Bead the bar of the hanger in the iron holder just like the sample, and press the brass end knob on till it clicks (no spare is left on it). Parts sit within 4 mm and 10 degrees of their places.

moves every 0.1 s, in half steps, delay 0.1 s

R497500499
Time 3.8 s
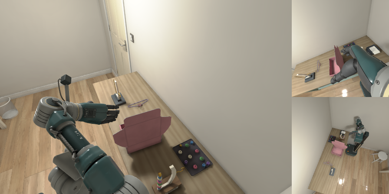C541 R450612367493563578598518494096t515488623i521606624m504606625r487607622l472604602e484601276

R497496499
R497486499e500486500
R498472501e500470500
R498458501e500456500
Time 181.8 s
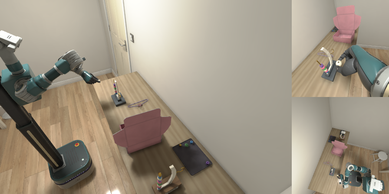C541 R392687529562571533546500411009t515530624i516564625m506545563r490543556l478542551e379612476

R569504532498498499500
R549502523
R523500512
R506498506
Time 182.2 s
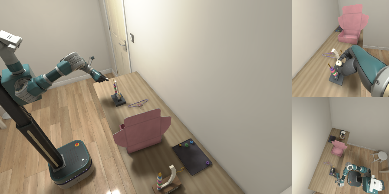C541 R406688536562571533547500412009t515530624i516564625m506545563r490543556l478542551e380615476

R497498501
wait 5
R498498499
hold
hold
hold
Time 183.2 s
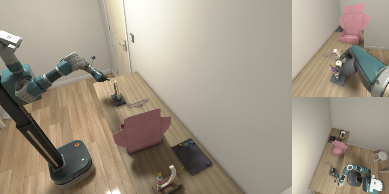C541 R408688536562571533547500412009t515530624i516564625m506545563r490543556l478542551e380615476

R507500509
R519500519e504518506
R528500524e509530503
R528500522501500498500e509530503
R523500519e504520506
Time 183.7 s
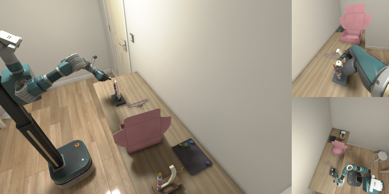C541 R411688540562571533547500412009t515530624i516564625m506545563r490543556l478542551e381618476

R518502515e499510508
R509504510
R505506504
R502508501
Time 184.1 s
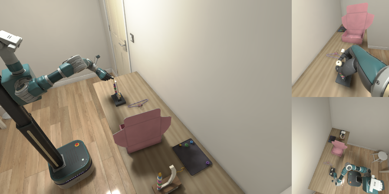C541 R416689543562571533547500412009t515530624i516564625m506545563r490543556l478542551e382620478

R503508499
R503508499
R503508499
R500508500
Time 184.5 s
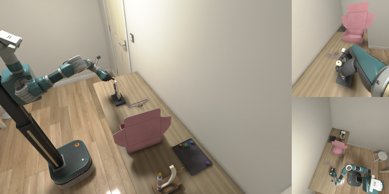C541 R417691542563570534547500412009t515530624i516564625m506545563r490543556l478542551e382622478

R496506501
R496504501
hold
hold
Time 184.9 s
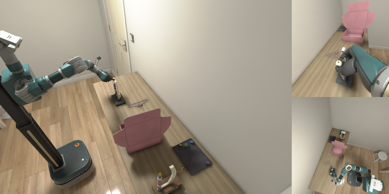C541 R417692542563571533547500412009t515530624i516564625m506545563r490543556l478542551e382622478

hold
R496520501e506524500
R496540501e513548500
R496554501e511556504
R496546501e504538508
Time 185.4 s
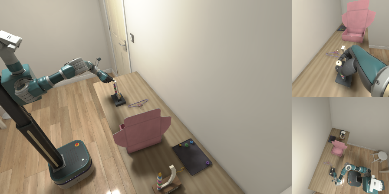C541 R417696542562571533547500412009t515530624i516564625m506545563r490543556l478542551e383626478

R494528500
hold
hold
hold
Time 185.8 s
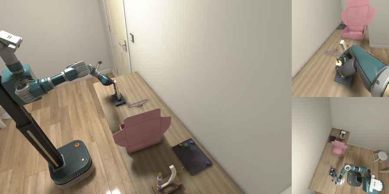C541 R417702543563570533547500412009t515530624i516564625m506545563r490543556l478542551e384631479

hold
R497500501t502508498i501492498
R497502501t500502500i500498500
Rt500499500i500501500
Rt499499500i500501500
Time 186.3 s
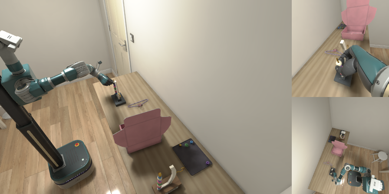C541 R417703543562571534547500412010t516530624i515564626m506545563r490543556l478542551e384631479

Rt500498500i500502500
Rt500498500i500502500
Rt500495500i500504500m500499503r500499502l500499501
R496498499t500496500m500499506r500500504l500500503
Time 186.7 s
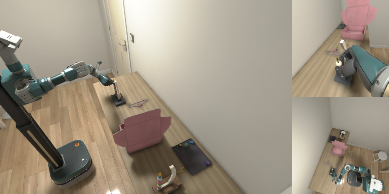C541 R417703543562571534547500412013t515528624i515567626m506545563r490543556l478542551e384631479

R482494492r500499504l500499503
R460488480t500501500i500498500m500500506r500497504l501498506
R453480475m500500505r500498504
R462470476m500499505r500498504l500500503
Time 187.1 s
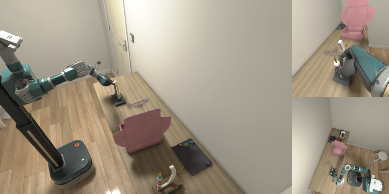C541 R414702541562571534547500412018t515524624i515570626m506544569r490541561l478540555e384630478

R477456479r500500502l501500502
R489442482m500500502r500500502
R501420484l501500501
R510402482r500500502l500500501
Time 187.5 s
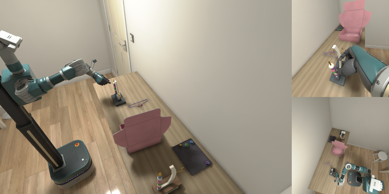C541 R409694536563570534548500412015t515525624i516568626m506543574r490540564l479539559e385624474

R519392483
R523388483
R528386486
R528386486
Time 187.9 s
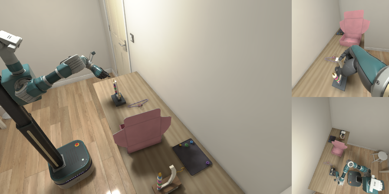C541 R412674533562570534548500412015t515525624i516568626m506544574r490540566l479539560e384613465

R530386487
R532388486500500500500e482450466
R534394488e472442476
R529406489e473450480
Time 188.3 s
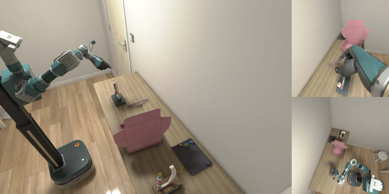C541 R420648530562571534548500412015t515525624i516568626m506544574r490540566l479539560e380599456

R517436495
R507472498
hold
hold
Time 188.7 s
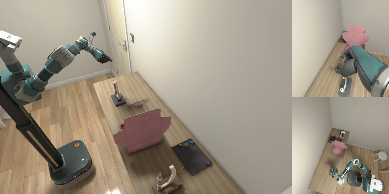C541 R423638528562571534548500412015t515525624i516568626m506544574r490540566l479539560e378595454

hold
B500499500
B501496499
B502491498
